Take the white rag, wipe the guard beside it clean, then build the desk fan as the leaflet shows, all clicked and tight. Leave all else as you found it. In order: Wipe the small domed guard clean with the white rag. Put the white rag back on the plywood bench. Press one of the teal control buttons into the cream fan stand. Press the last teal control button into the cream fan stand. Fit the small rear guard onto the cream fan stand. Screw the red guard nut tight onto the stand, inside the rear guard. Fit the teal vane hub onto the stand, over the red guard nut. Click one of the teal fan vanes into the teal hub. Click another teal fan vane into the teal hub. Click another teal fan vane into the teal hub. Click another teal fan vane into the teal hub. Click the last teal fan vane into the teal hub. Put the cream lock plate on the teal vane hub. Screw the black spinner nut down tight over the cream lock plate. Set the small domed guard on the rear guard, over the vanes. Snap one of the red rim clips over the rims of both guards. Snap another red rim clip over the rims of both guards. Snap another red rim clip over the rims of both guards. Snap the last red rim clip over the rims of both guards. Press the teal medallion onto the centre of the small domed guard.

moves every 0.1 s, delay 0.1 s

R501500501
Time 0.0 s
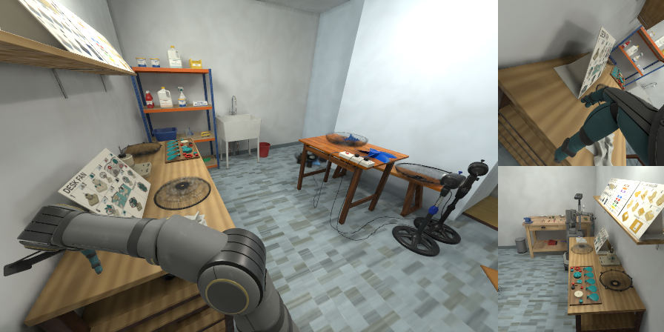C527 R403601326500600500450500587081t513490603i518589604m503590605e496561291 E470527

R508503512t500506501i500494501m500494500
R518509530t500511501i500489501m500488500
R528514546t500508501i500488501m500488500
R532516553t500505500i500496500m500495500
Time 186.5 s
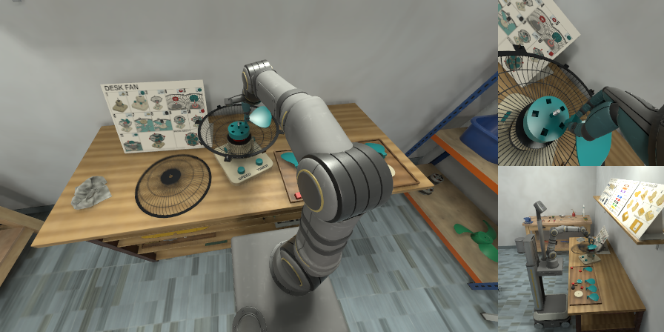C553 R499595382500600500484500599004t513527604i513550605m505537553e530547282 E491553

R496510505490500484500
R496510505491501484500
R497507503494501489500
R499503502497500494500
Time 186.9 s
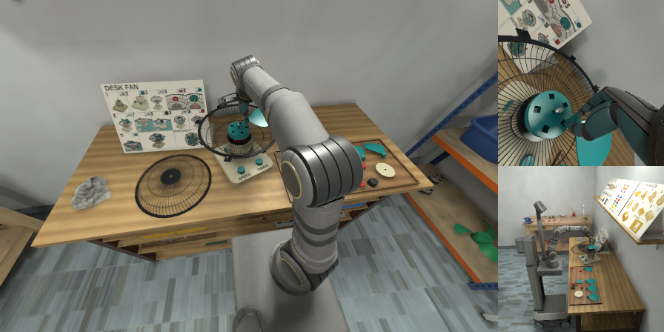C553 R498598383518598489486514598004t513527604i513550605m505537553e523550290 E491553

R501502500
R501503501
R500504501
R500503501
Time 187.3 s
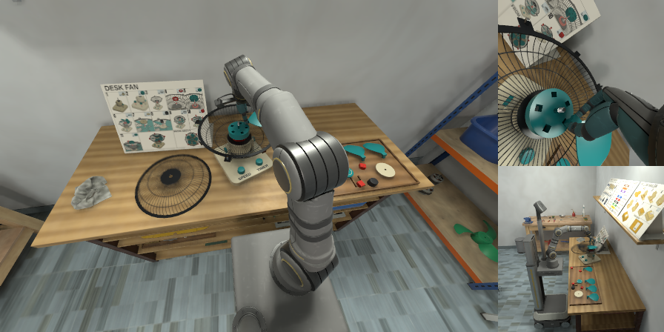C553 R498599383521597487486516598004t513527604i513550605m505537553e523550291 E491553

R499502502
R498501503
R498500503501500502500
R500500501503500504500
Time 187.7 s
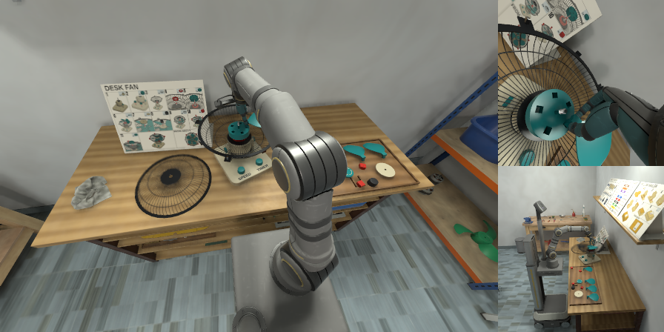C553 R497600383521597487486516598004t513527604i513550605m505537553e522551291 E491553

R504501498507500508500
R506503496510500511500
R507504495510500512500
R505504495509500510500
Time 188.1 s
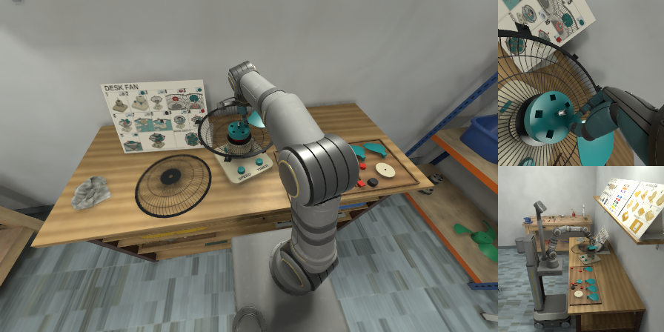C553 R498601383511599496485506599004t513527604i513550605m505537553e527548285 E491553

R503502497505500507500
hold
R501500501
hold
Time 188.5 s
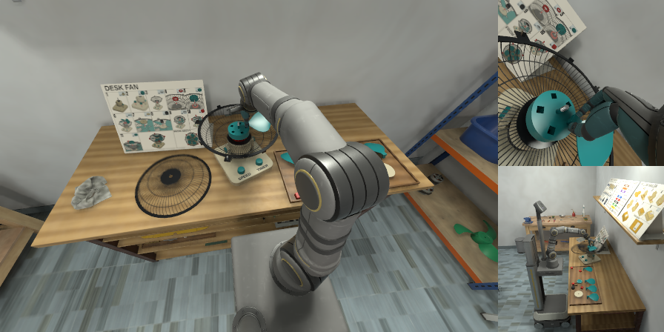C553 R498602382503600502484498599004t513527604i513550605m505537553e530547282 E491553

hold
R501502500
R501504500
R501506500
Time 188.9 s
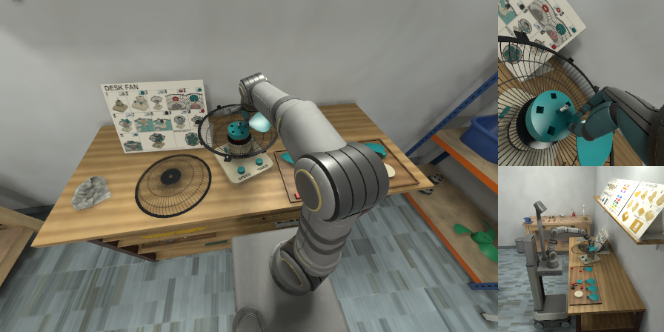C553 R499602382503600502484499599004t513527604i513550605m505537553e530547282 E491553

R501505500500502500500
R501503498500508500500
R501501496500515500500
R500501494500520500500
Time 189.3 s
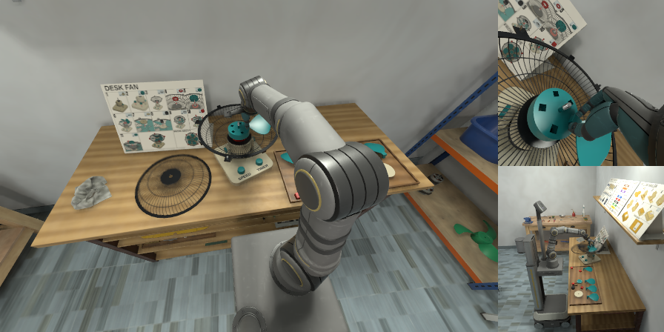C553 R499604382503600502490499599004t513527604i513550605m505537553e529547282 E491553

R500501494500522500500
R500501495500522500500
R500501495500521499500
R500500497500515499500
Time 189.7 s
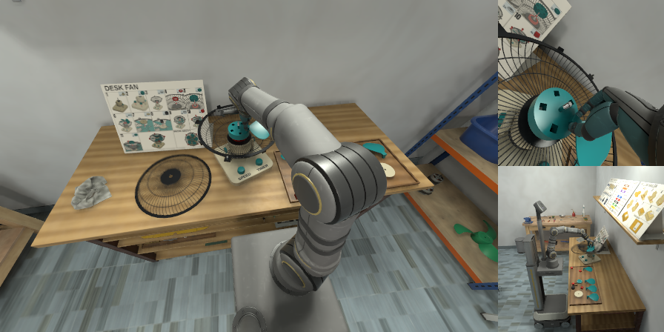C553 R499604379504600501517498599004t513527604i513550605m505537553e528547282 E491553

Rt502511496i502489496m500501499
Rt501504499i501496499m500501500
Rt500499500i500501500m500499500
Rt500499500i500501500m500499501
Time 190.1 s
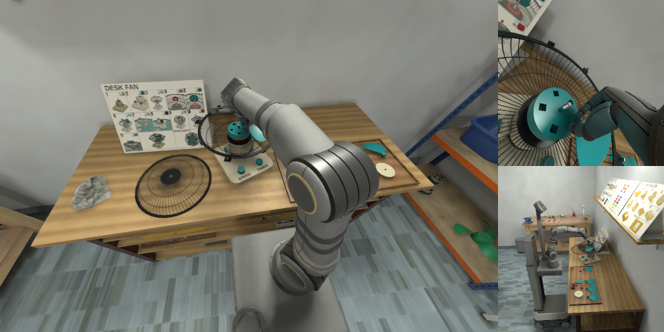C553 R499604379504600501526498596006t513526604i513551605m506537553e527547282 E491553

Rt500498500i500502500
Rt500498500i500502500
Rt500496500i500504500
Rt500497500i499504500
Rm500500502
Ri500502500m500500505
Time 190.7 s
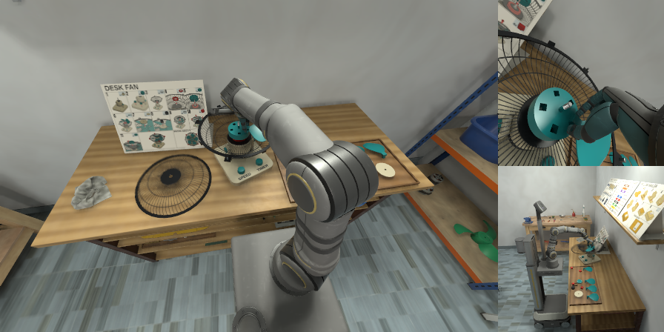C553 R499604379504600501526498597011t513522604i513555605m506537554e527547282 E491553

R500499500i500501500m500500507
R500493500
R500488500m500500504
R501488501
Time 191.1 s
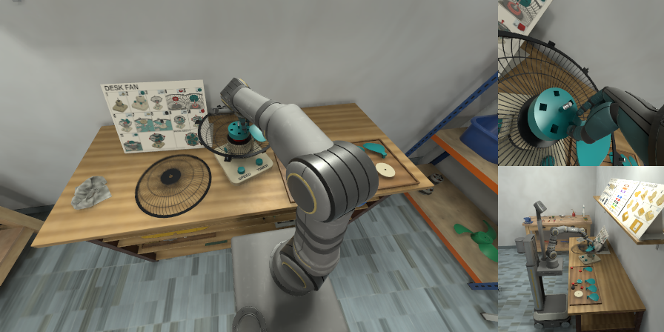C553 R499603379504600501526498596013t513521604i513557605m506537560e527547282 E491553

R501493501
hold
hold
Rt500502500i500497500
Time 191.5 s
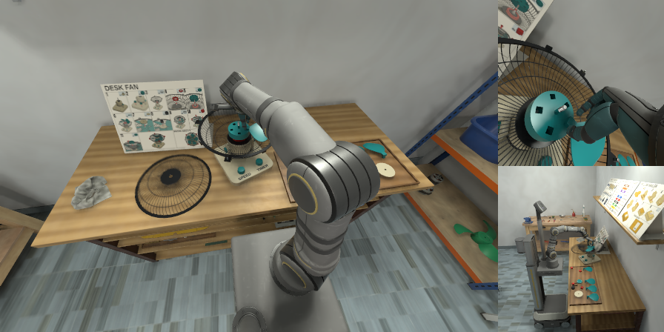C553 R499600379504600501526498597013t513521604i513557605m506536562e527547282 E491553

Rt500504500i500495500
Ri500495500
Rt500503500i501495500
Rt500503500i501495500
Rt500503500i501495500
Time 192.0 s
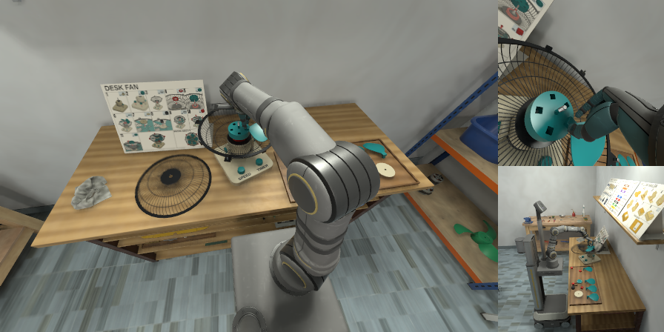C553 R499600379504600501526498597006t513525604i513552606m506536562e527547282 E491553

Rt500503500i500495500
Rt499503500i500495500
Rt499503501i500494500
Rt500503500
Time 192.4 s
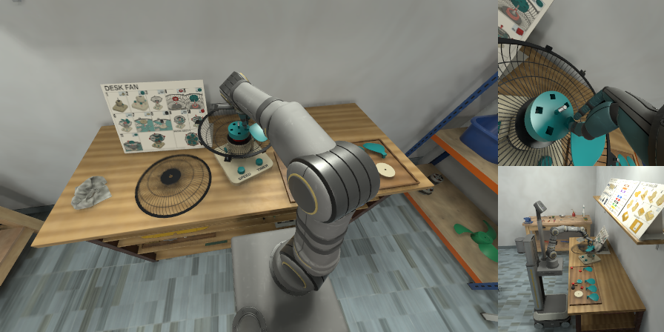C553 R499600379504600501526498597000t513529604i514546606m506536562e527547282 E491553

Rt500504500
Rt500506500
Rt500505500
R501502500t500506500
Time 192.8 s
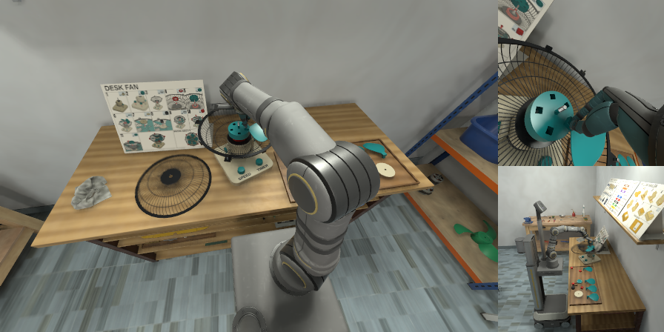C553 R499600379504600501526498597000t512532605i514542605m506536562e527547282 E491553

R501505500t501505498i501496499
R500507500t501504498i501496499m500500499
R500509500i501497499
R500511500t501508497i502490496m500500498
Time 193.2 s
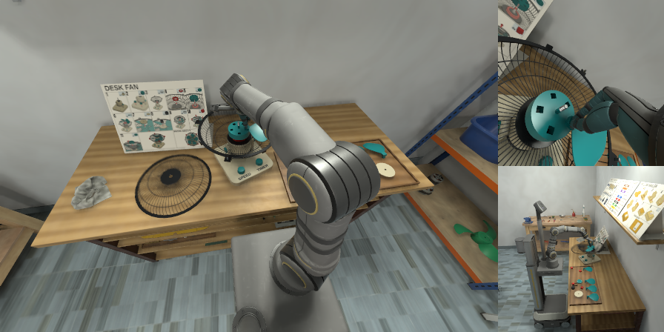C553 R499601379504600501526498596000t513533605i514542605m506536561e527547282 E491553

R500513500m500500498
R499514501m500500498
R499515501t500509497i500491496m500500498
R498515500t500511497i500490496m500500498
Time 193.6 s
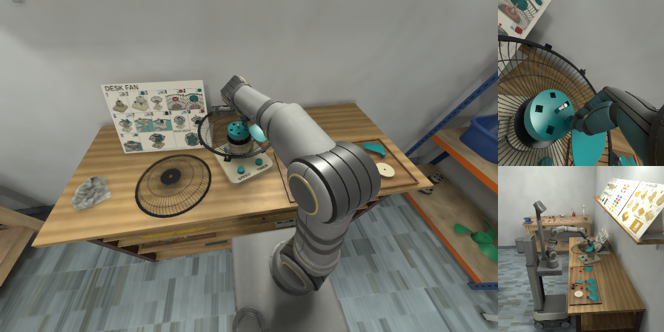C553 R499602379504600502526497596000t513532605i516540605m506537559e527547283 E491553

R498514500t501512496i501489495m500500498
R500510499t502514495i502489495m500500498
R500504500t502514495i502487494m500500498
R499499500t502515494
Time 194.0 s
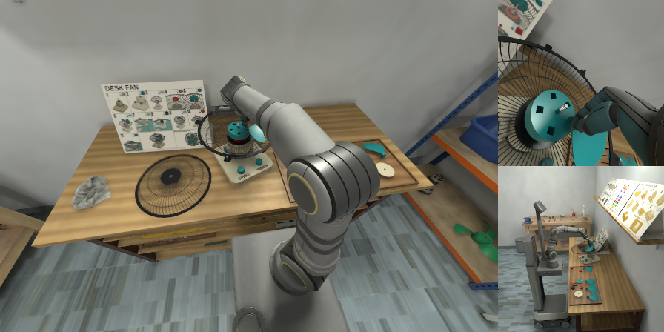C553 R499602379504600502526497596000t513532605i515540605m506537557e527547283 E491553

R499495500t501514495m500501498
R499494500t501508498i500493497m500501499
Ri499495498m500500501
Rt503508498i500494498
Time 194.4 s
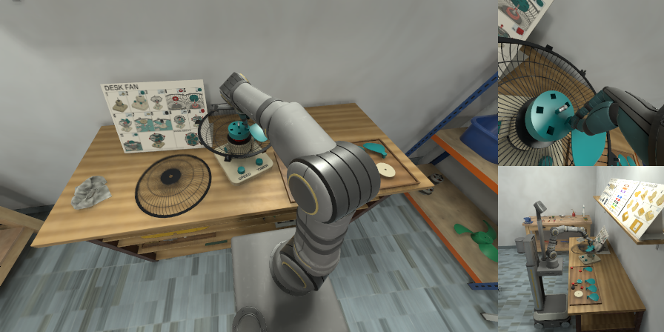C553 R499600379504600501526498596000t511533605i515540605m506537555e527547282 E491553

Ri501494498
hold
Rt502509497i501493497
Rt502507498i500494498
Rt501503499i499499500m500500501
Rt501502500i499502501m500500503
Rt501502499m500500504
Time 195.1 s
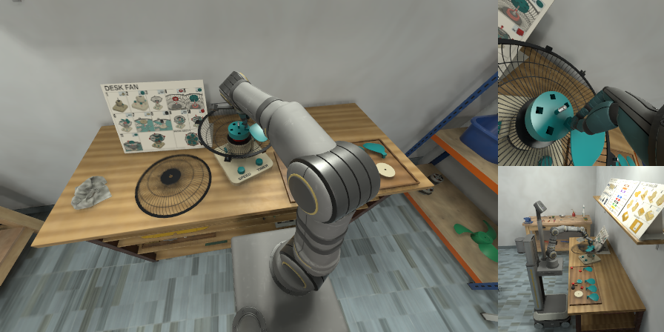C553 R499600379504600501526498597000t511532605i514541605m506537557e527547282 E491553

Rt502505498i501499499
Rt502506498i501496498m500500501
R505494500500501500500t502504499i501497499m500500499
R513479500501504500500t501497500i499504501m499500500
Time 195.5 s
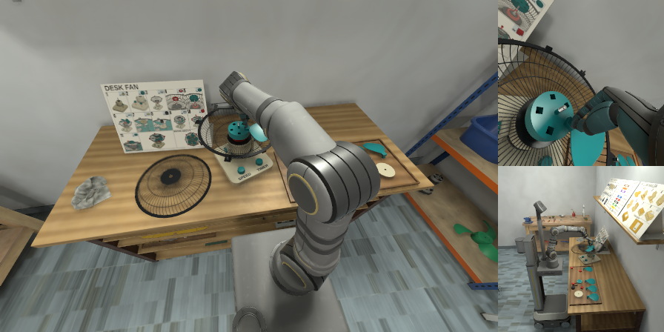C553 R499600379504600501526498596000t512534604i515542605m506537560e527547282 E491553

R526470499502508499500t501488500i499514501m500500502
R542475497503513497500t501484500i499517500
R554488496503516496500i499515500m500500502
R561497496503518495500
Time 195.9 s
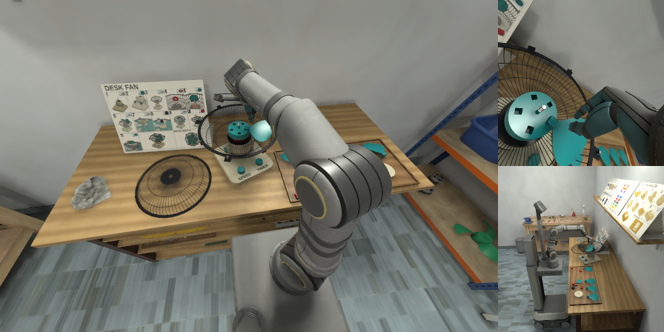C553 R509591378507600503537495593011t513523604i514555606m505537562e531546279 E491553

R561500496503519495500t500498500i499503500
R562501496503519494500
R561502496503519494500
R561504497503519494500
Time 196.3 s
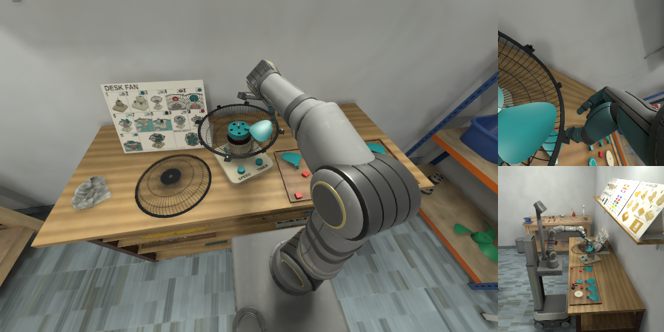C553 R531591376514599504557489582018t513518604i513561606m505537562e535546276 E491553

R559508497503519494500
R557516497502518494500
R555523497502517494500
R554528497501517494500
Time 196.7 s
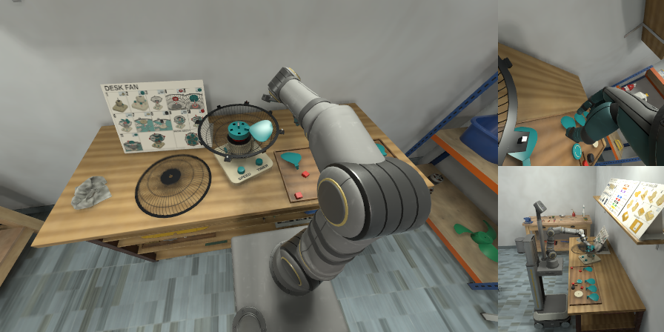C553 R553595375521598504573482566018t513519604i513561606m505537562e535546277 E491553

R553529497501517494500
R553530497501517494500
R552531497501516495500e489506526
R551533498501516495500e487508531
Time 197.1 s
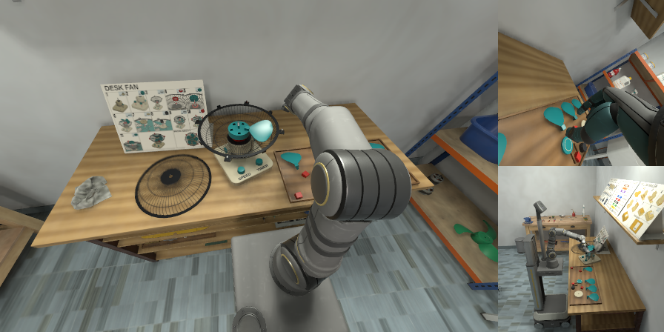C553 R573606373528596499584475549018t513519604i513561606m505537562e533547284 E491553

R549534498500515495500
R547538498500515495500
R546541498500515495500
R544542498500514495500
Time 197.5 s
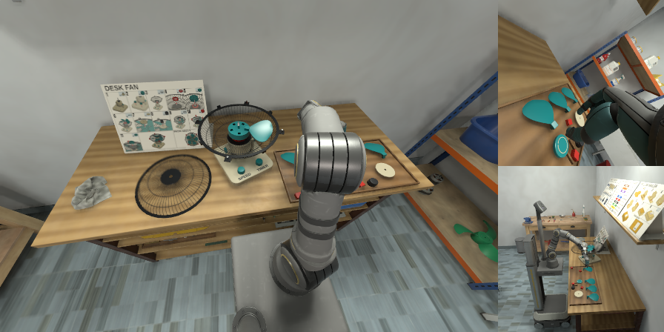C553 R590619372533594493590470532018t513519604i513561606m505537562e529552298 E491553

R539538498500512495500
R529529499500509497500
R517518499500505498500
R508508500
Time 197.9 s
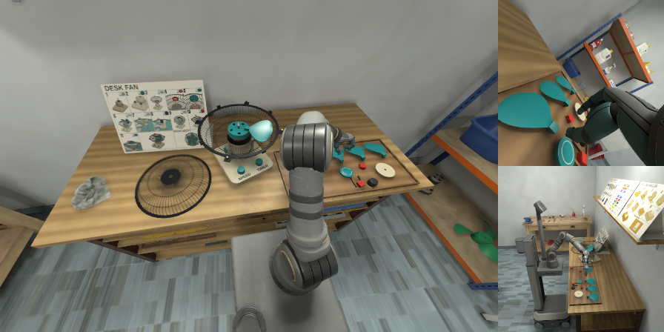C553 R603632371537592488592466518018t513519604i513561606m505537562e528560310 E491553

R503503500500501499500
hold
hold
hold
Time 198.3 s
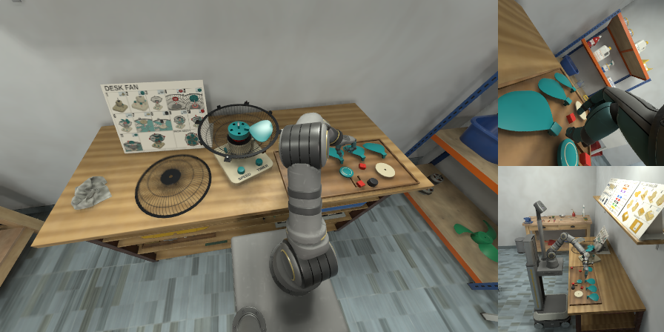C553 R605633371537592487592465517018t513519604i513561606m505537562e528561311 E491553

R499509502
R499519504
R499524504
R499521503500499501500
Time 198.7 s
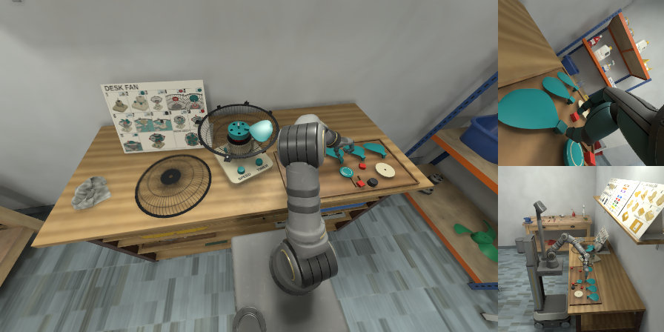C553 R604638372537592487592465517018t513519604i513561606m505537562e528564314 E491553

R500515501
R500511500
hold
R500503500
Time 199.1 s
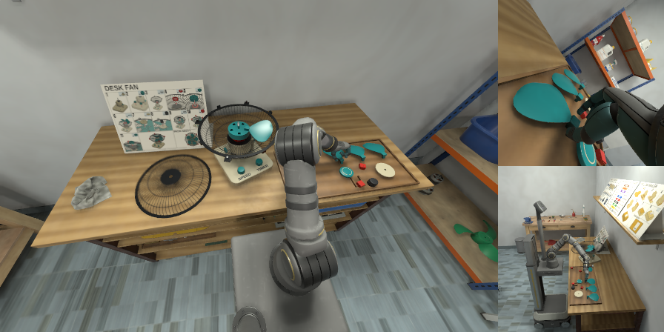C553 R604643372537592487592466518018t513519604i513561606m505537562e527565316 E491553

hold
Rt500503500i500496500
Rt500506500i500494500
Ri500494500
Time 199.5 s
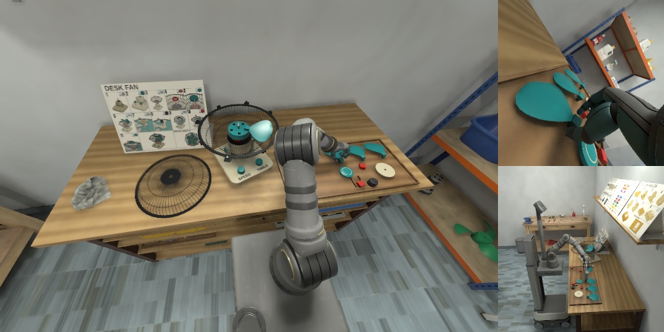C553 R604643372537592487592466518014t513521605i513558606m505537562e527566316 E491553

Rt500505500i500493500
Rt500504500i500493500
Rt500504500i501493500
Rt500502500i501496500
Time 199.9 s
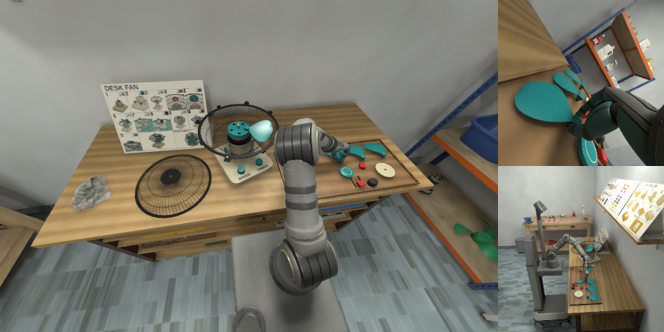C553 R604643372537592487592466518006t513525605i513551606m505537562e527566316 E491553

Rt500506498i501492497
Rt501512496i502487495m500500497
Rt502517494i503483493
hold
